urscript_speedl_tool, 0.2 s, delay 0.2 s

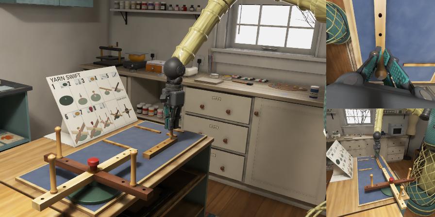R 52 430 1231, 0 100 0, -66 0 75, 8. Base. Camera 525, 1 28 96, 100 -4 0

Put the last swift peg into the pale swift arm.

speedl(in_tool([0.174, -0.051, -0.105, 0.00, 0.00, 0.00]), a=5)
rq_move(255)
set_base([0.000, 0.000, 0.00])
